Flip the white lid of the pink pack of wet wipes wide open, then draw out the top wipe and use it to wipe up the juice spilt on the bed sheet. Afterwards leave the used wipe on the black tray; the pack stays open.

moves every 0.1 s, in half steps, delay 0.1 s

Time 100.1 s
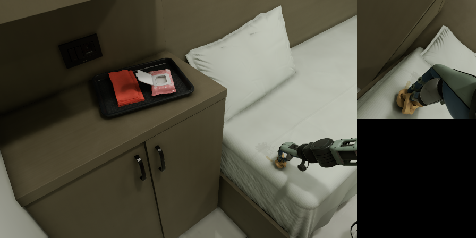C542 R594731432488598517444479580000t512533605i520539605m505541607r491536547l482535543e659624337

R517414503
R517414509
R514416511
R513432510e470448484
R510454507e479464490
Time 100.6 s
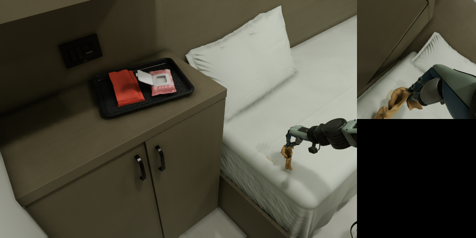C542 R598709434488598517444479580000t512533605i520539605m505541607r491536547l482535543e652606330

R504478501
hold
hold
R500498500
hold
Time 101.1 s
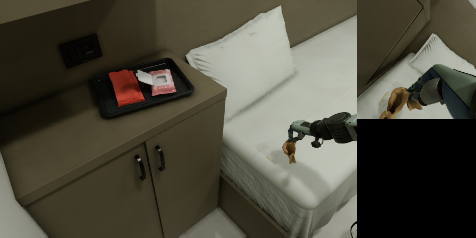C542 R599706435488598517444479580000t512533605i520539605m505541607r491536547l482535543e650604329

hold
hold
R499500499
hold
hold
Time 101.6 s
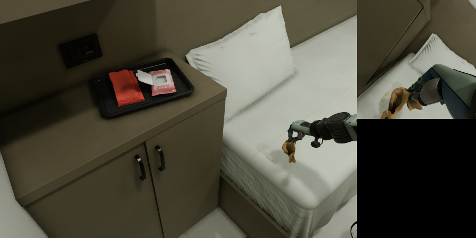C542 R599707435488598517444479580000t512533605i520539605m505541607r491536547l482535543e650604329

hold
hold
hold
hold
hold
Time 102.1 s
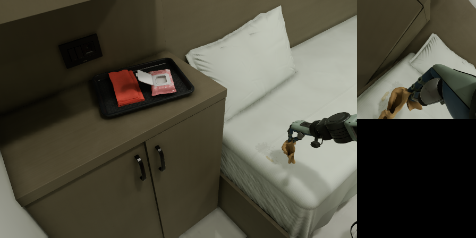C542 R599707435488598517444479580000t512533605i520539605m505541607r491536547l482535543e650604329

hold
hold
R494510503
R489526506
R480542508
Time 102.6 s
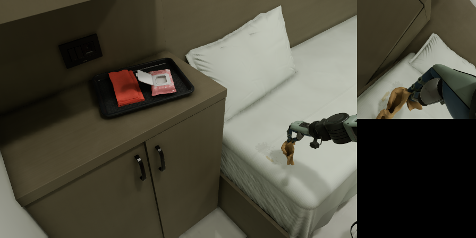C542 R598710436488598517444479580000t512533605i520539605m505541607r491536547l482535543e651606332

R474550511
R473556513
R472556511501500499500
R473556510
R474556511
